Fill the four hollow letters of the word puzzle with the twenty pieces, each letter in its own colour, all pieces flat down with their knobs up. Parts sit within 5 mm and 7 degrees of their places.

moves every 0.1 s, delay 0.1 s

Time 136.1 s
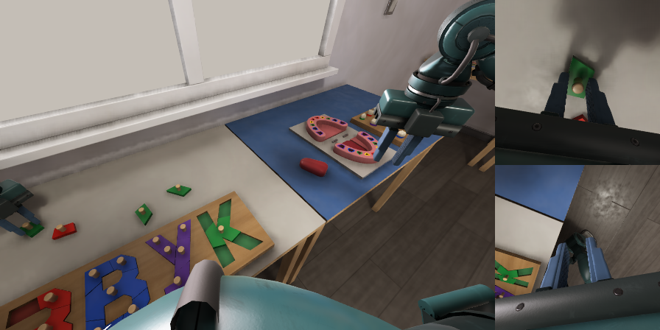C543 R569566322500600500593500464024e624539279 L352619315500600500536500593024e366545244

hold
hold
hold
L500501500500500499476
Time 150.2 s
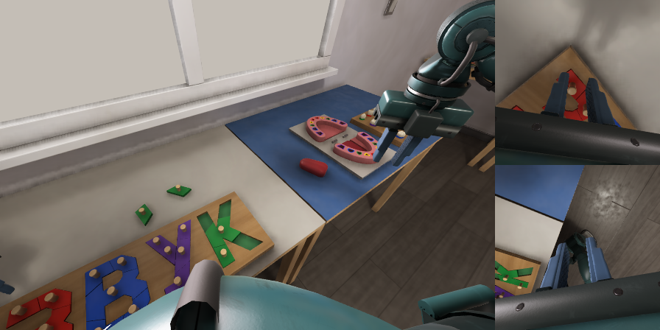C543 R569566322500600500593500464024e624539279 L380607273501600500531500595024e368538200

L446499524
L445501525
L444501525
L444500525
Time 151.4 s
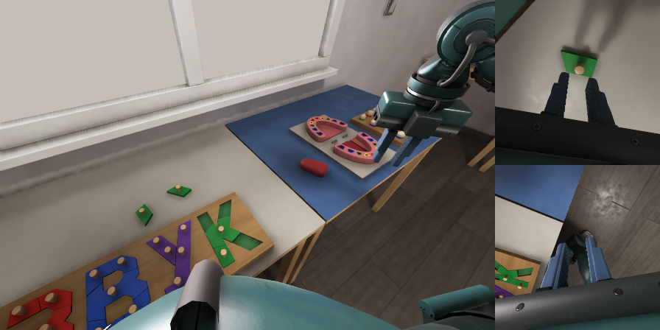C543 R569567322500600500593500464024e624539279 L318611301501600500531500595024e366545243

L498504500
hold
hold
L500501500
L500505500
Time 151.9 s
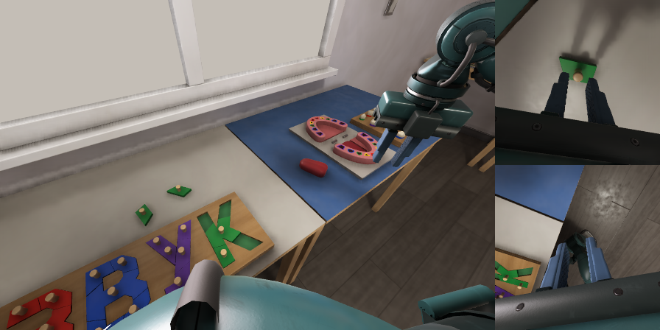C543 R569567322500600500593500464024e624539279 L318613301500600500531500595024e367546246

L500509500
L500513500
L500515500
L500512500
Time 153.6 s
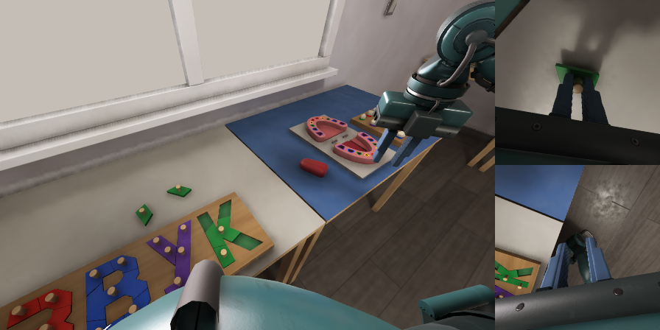C543 R569567322500600500593500464024e624539279 L318616301500600500531500595013e367548246

L527473503500495500500
L543481505500493500500
L556487507500491499500
L563494508500490499500
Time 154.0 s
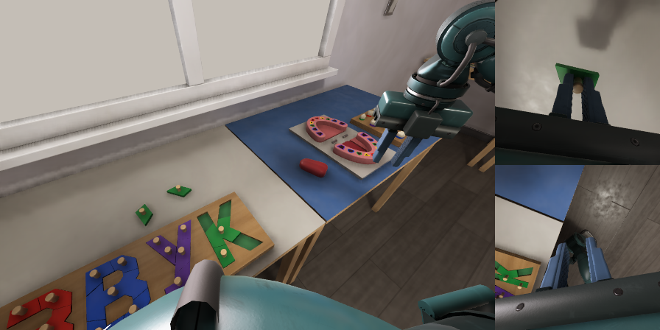C543 R569567322500600500593500464024e624539279 L332605303499600500524500597013e365543236

L565499508499489499500
L565501507499489499500
L566501508500489499500
L567501508500489499500
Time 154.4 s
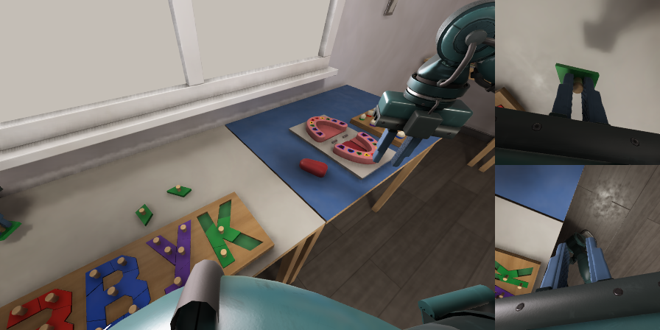C543 R569567322500600500593500464024e624539279 L359604306500600500508500600013e364542231

L567501509500489500500e501499515
L566501509500489500500e503499522
L565500509500489499500e504500525
L564500508500489499500
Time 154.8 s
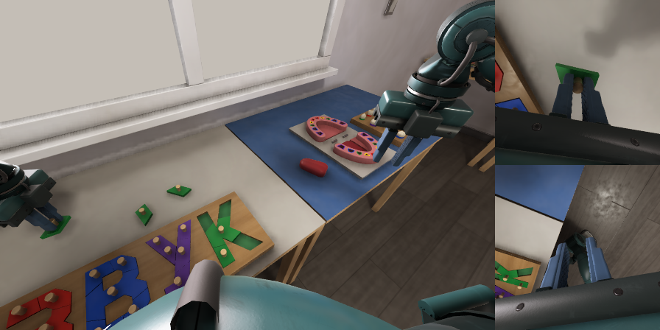C543 R569566322500600500593500464024e624539279 L388604309499600500492500600013e365542236

L565500508500489500500
L564500508500489500500
L565500508500489499500
L564500508500489499500e521501545
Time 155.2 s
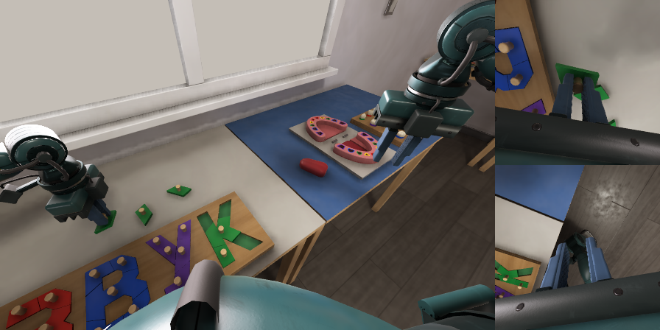C543 R569566322500600500593500464024e624539279 L416603313500600500476500597013e369543251

L565500508500488500500
L565500508500488500500
L564500508500489499500
L564503508500489499500
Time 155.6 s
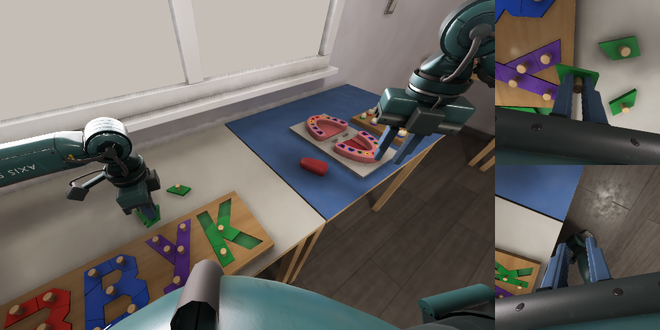C543 R569565322500600500593500464024e624539279 L444603316500600500460500591013e380544271

L559505508501490500500
L548509506501492500500
L534513504501494500500
L518515502
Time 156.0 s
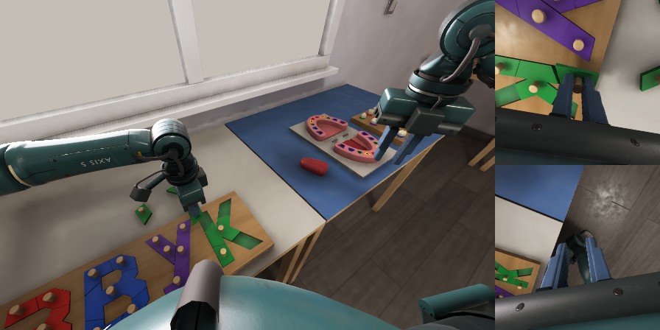C543 R569565322500600500593500464024e624539279 L467606318500600500448500585013e397546287

L506514501500499499500
L501511500
L500508500
hold
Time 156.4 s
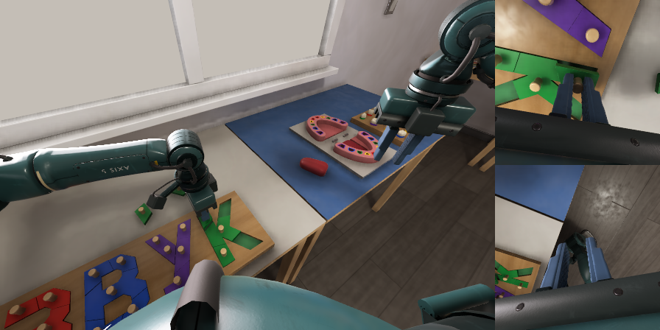C543 R569565322500600500593500464024e624539279 L471611319501600500446501584013e401550290

hold
hold
L499502500500499500500
L499504500
L500505500500499500500
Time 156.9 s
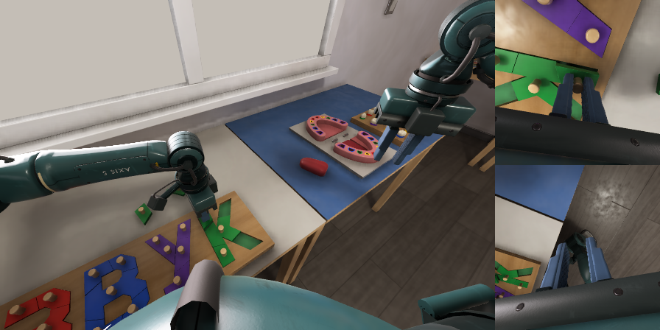C543 R569565322500600500593500464024e624539279 L471612319501600500446500584013e401551290

L500506500
L500507500
L500508500
hold
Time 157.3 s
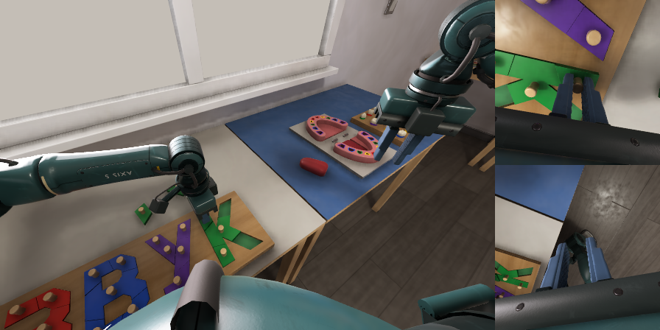C543 R569565322500600500593500464024e624539279 L470614319501600500445501584013e401552289

hold
hold
L500502500500500500511
hold
hold
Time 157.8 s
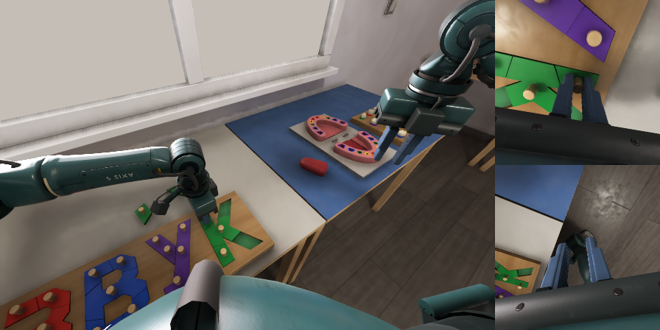C543 R569565322500600500593500464024e624539279 L471615319501600500445500584013e401552289

hold
L499495501
L498484501
L493478501500505500500
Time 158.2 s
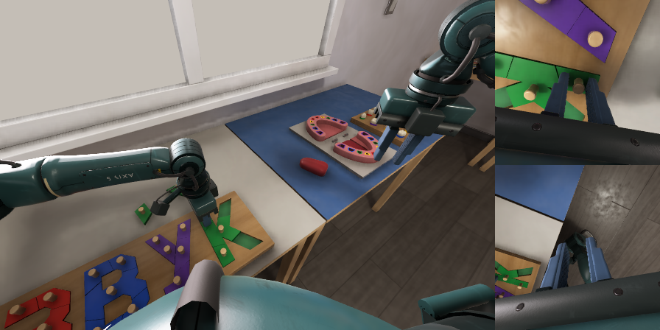C543 R569565322500600500593500464024e624539279 L470615319501600500445501584024e401552289

L484481502500513500500
L471487505500523500500
L457493507500532500500
L449498508500538500500
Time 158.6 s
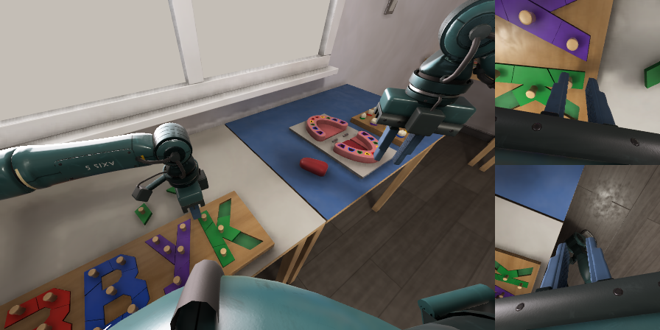C543 R569565322500600500593500464024e624539279 L463607320501600500462500592024e395548286

L446500509499541500500e473491475
L446501509499542500500
L447503509500542500500
L453507507500537500500
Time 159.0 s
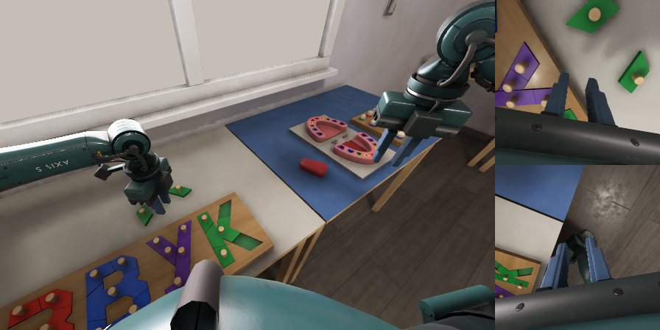C543 R569567322500600500593500464024e624539279 L441608324501600500519500598024e383546276

L465509505500528500500
L479510503500518500500
L490508502
L497505501500502501500
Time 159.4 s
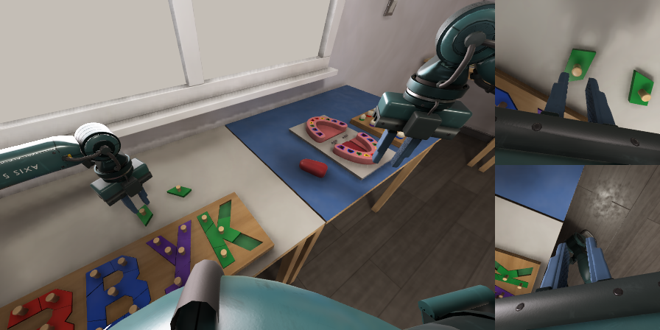C543 R569567322500600500593500464024e624539279 L425612326501600500558500581024e378546268

hold
L500501500
hold
hold
L501504500
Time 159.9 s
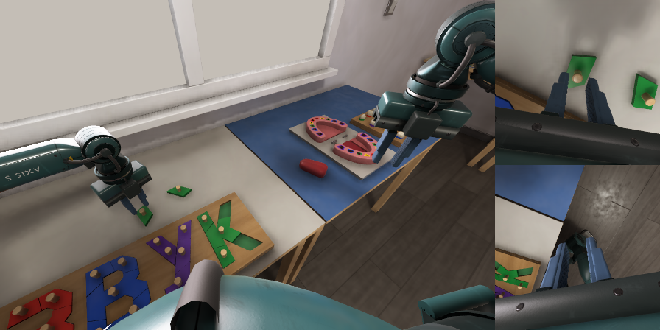C543 R569567322500600500593500464024e624539279 L424613327500600500560500580024e378547268

L501509499
L501513499
L500515500
L500512500
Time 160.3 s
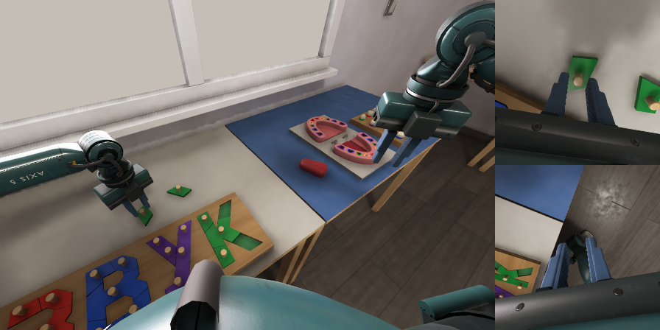C543 R569567322500600500593500464024e624539279 L424616326500600500560500580024e378548269

L500507500
L500503500
hold
hold
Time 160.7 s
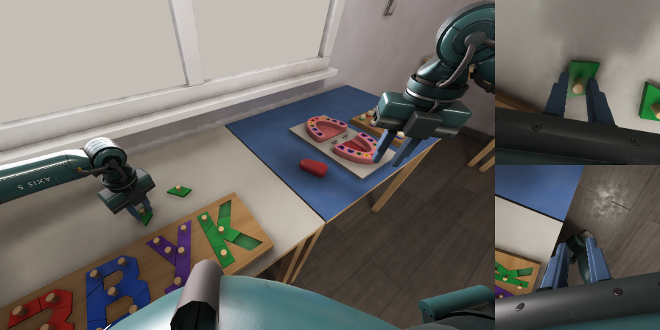C543 R569567322500600500593500464024e624539279 L424620326500600500560500580024e379550269

hold
hold
L500500500500500500476
hold
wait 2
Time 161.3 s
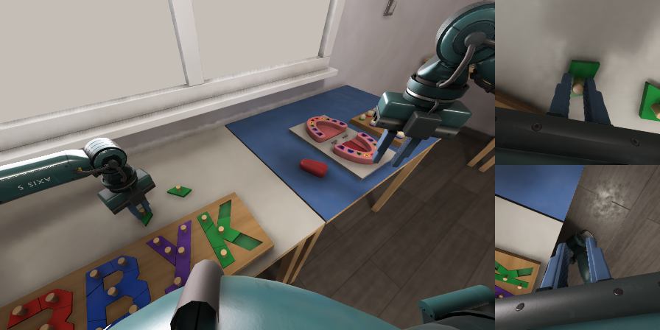C543 R569567322500600500593500464024e624539279 L424620326500600500560500580014e379550269

hold
hold
L500492500
L501478500
L506469501501494500500
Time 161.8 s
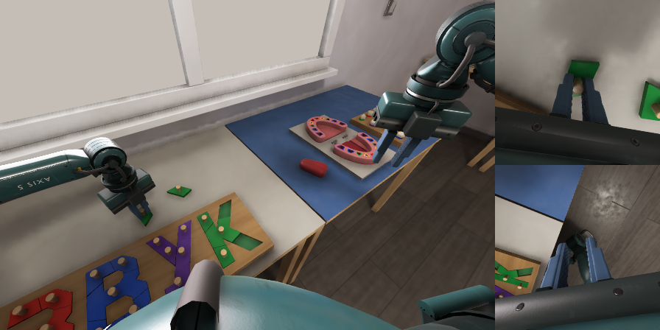C543 R569567322500600500593500464024e624539279 L424619326500600500560500580013e378550269

L514472501500484500500
L525479501500472500500
L536486501500460500500e515494520
L542492501500452500500
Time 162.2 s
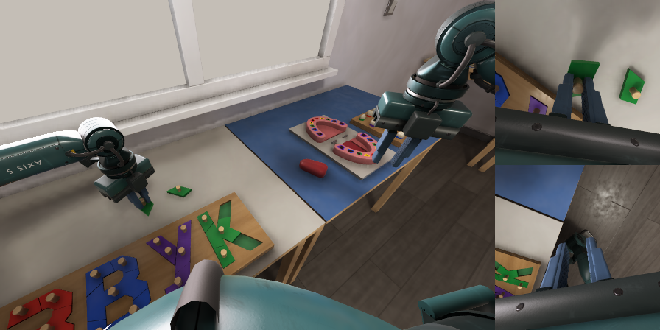C543 R569567322500600500593500464024e624539279 L431608327500600500539500592013e380546271

L545497502500448500500
L546499502500447500500
L546500502500446500500
L546500502501447500500
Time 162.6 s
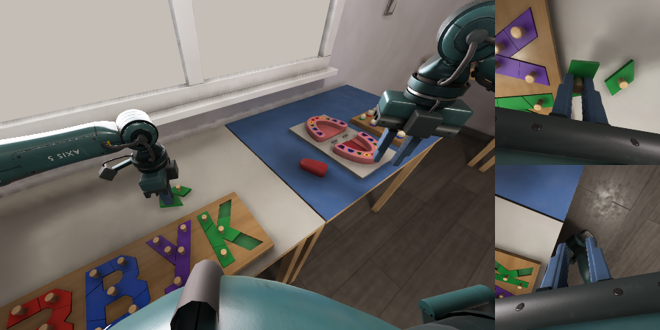C543 R569566322500600500593500464024e624539279 L450605327500600500467500594013e390545282

L546500501501447501500
L545501501500447500500
L544503501500448500500e535504519
L539506501501455500500e531504515
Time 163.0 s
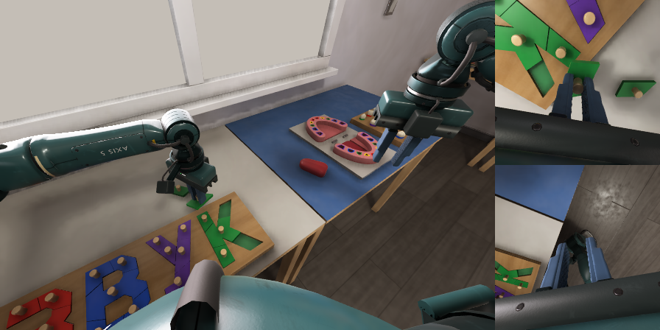C543 R569566322500600500593500464024e624539279 L469605328500600500410500543013e403548291

L530509501501466500500e524505510
L518512501500477500500
L508513500500489500500
L502512500
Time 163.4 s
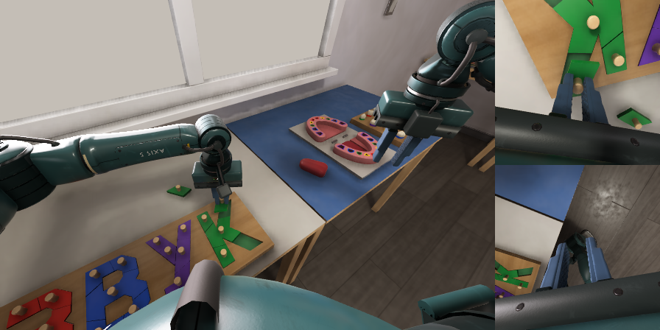C543 R569566322500600500593500464024e624539279 L483609328500600500400500491013e414550296

L500509500
L500506500
hold
hold
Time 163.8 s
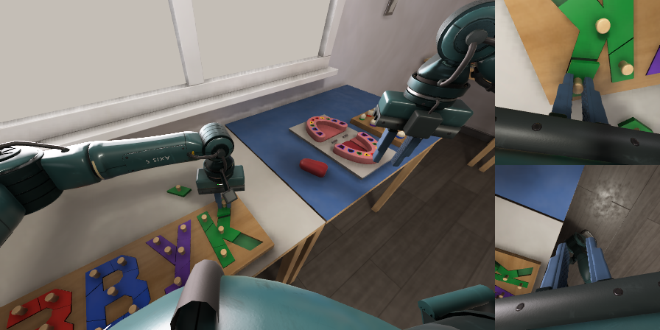C543 R569567322500600500593500464024e624539279 L483613328500600500401500489013e415552296

hold
L499501499
L498503498
L499505498
L500506499
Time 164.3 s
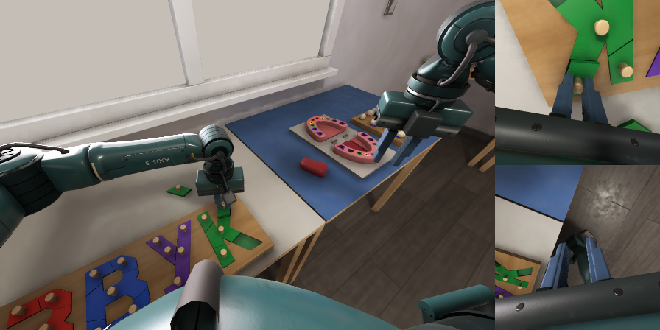C543 R569567322500600500593500464024e624539279 L483614327500600500401500489013e415552296

L500507500
L500508500
hold
L500508500
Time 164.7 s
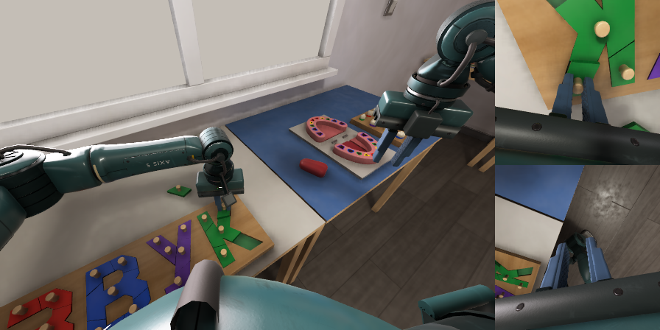C543 R569567322500600500593500464024e624539279 L483615328501600500401501489013e415553296

hold
hold
L499503500
L499498500
L500497500
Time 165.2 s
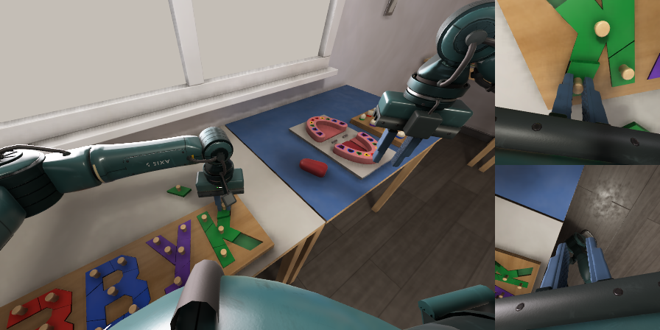C543 R569567322500600500593500464024e624539279 L483615327501600500401501489013e414553296

L500496500
hold
hold
hold
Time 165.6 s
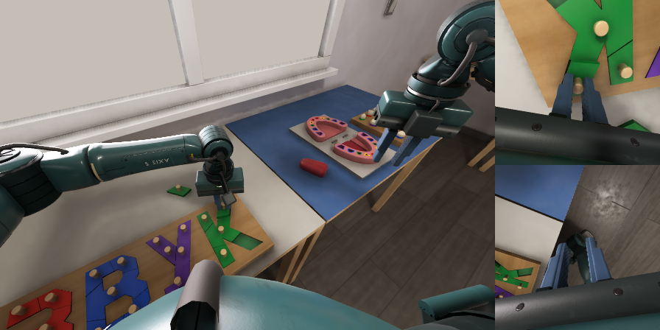C543 R569566322500600500593500464024e624539279 L483614327500600500401500489013e414552296

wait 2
L500502501
L500504501
L500506500
L500507499
hold
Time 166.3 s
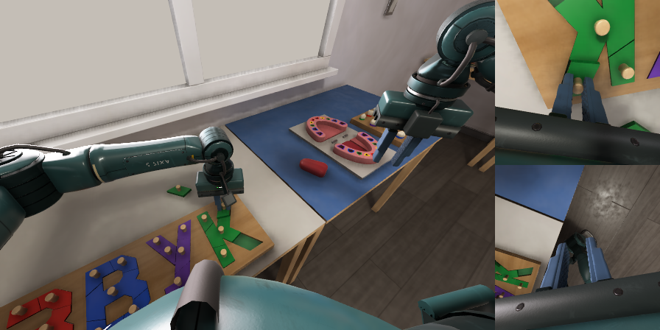C543 R569567322500600500593500464024e624539279 L483615328500600500401500489013e415553296

L499505500
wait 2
L499500500
L499495500
L500493500
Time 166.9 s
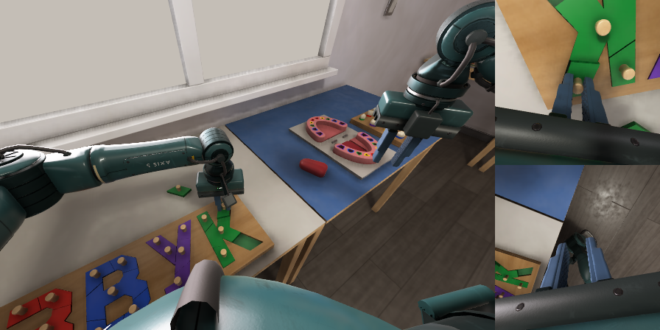C543 R569567322500600500593500464024e624539279 L483615327500600500401500489013e414553296

hold
L500498500
L500499500
hold
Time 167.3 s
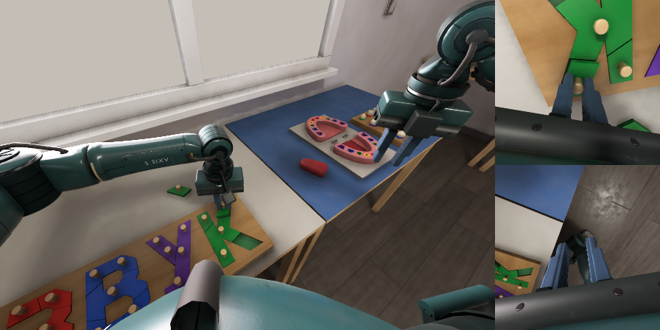C543 R569566322500600500593500464024e624539279 L483613327500600500401500489013e414552296

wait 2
L501502499
L501504499
L500505500
L500507500
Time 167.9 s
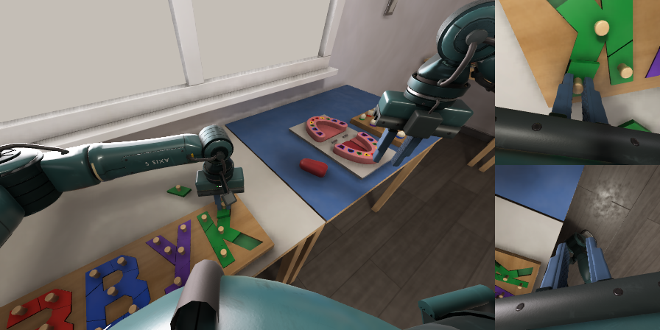C543 R569567322500600500593500464024e624539279 L483614327500600500401500489013e414553296

L500508500
hold
hold
hold
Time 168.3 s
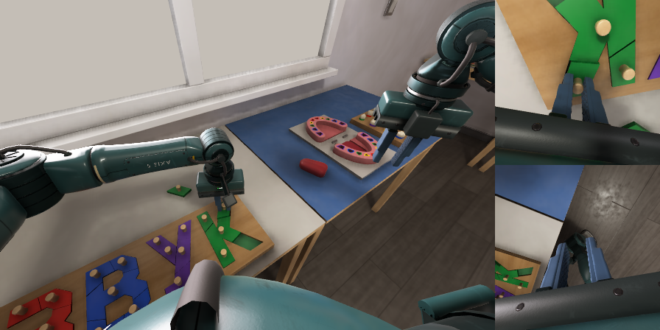C543 R569567322500600500593500464024e624539279 L483615328500600500401500489013e415553296

hold
L500500500
L500496499
L500494500
L500495500
L500497500
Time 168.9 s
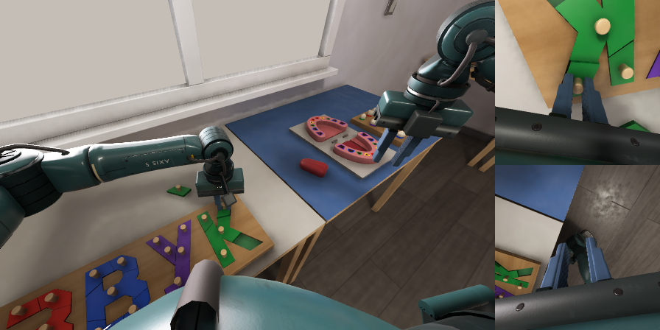C543 R569566322500600500593500464024e624539279 L483614327500600500401500489013e414553296

hold
hold
hold
L500501500
L500502500
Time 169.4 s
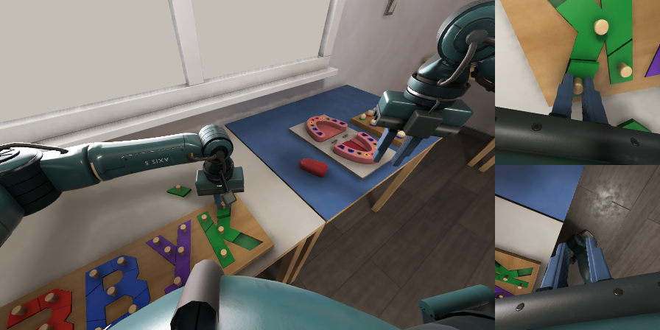C543 R569566322500600500593500464024e624539279 L483613327500600500401500489013e414552296

L500503500
L501505500
L501507500
L500508500
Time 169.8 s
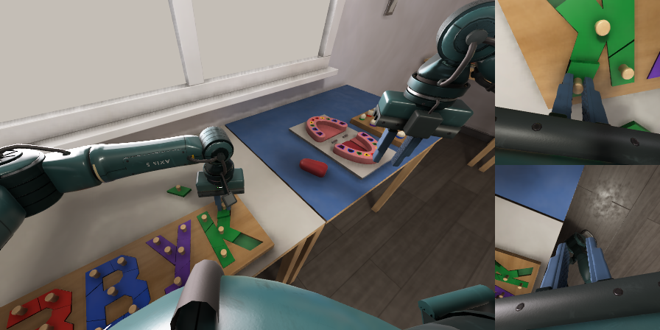C543 R569567322500600500593500464024e624539279 L483615327500600500401500489013e415553296

hold
hold
hold
L499502500
L499503500
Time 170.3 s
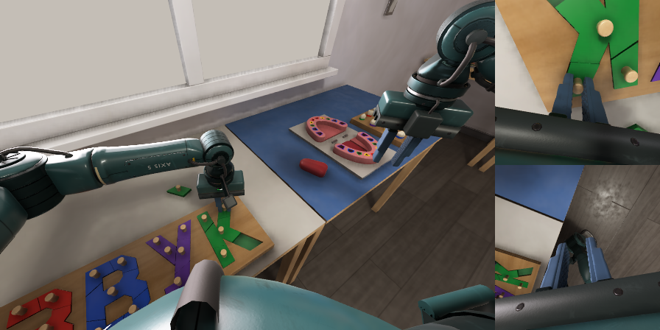C543 R569567322500600500593500464024e624539279 L483616327501600500401501489013e415554296

hold
hold
L499501500500499501511
hold
L500501500500500500500
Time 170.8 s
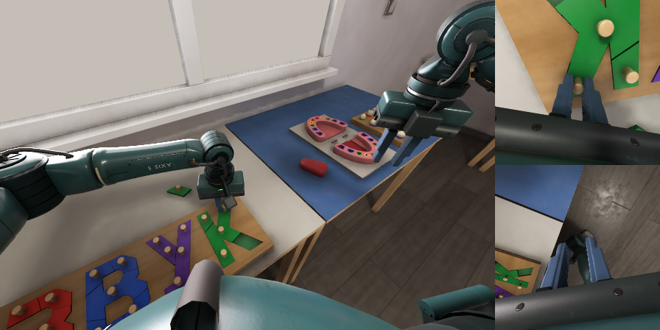C543 R569567322500600500593500464024e624539279 L483617327500600500401500488014e415554296

hold
L501496500
L500485500
L493478504
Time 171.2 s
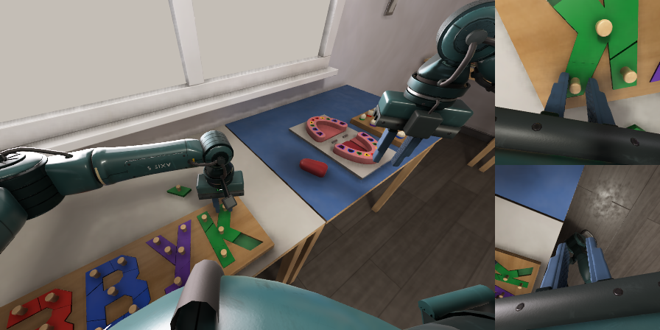C543 R569567322500600500593500464024e624539279 L483616327500600500401500488024e415554296

L482480510
L466487518
L452493526
L444498530
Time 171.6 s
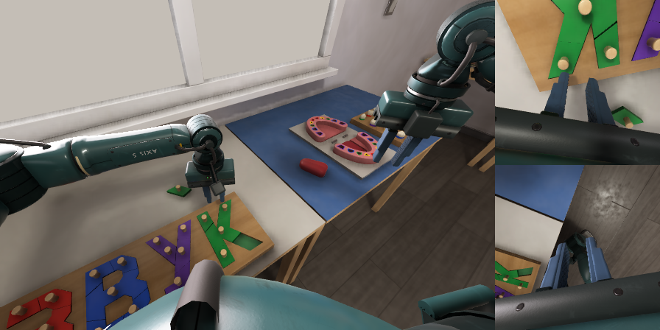C543 R569567322500600500593500464024e624539279 L475609332500600500401500488024e409550294

L442502531
L448506527
L460509521
L475510513
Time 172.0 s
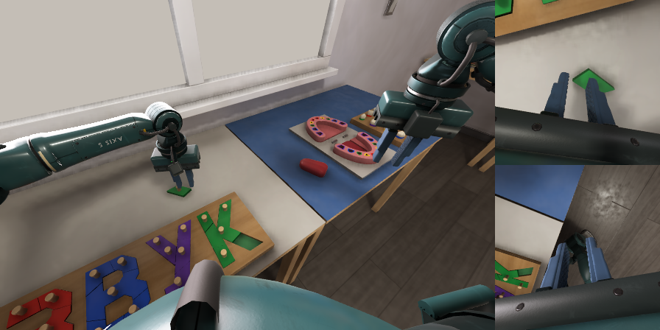C543 R569567322500600500593500464024e624539279 L451609344501600500401501488024e400549289

L488509506
L496506502
hold
hold
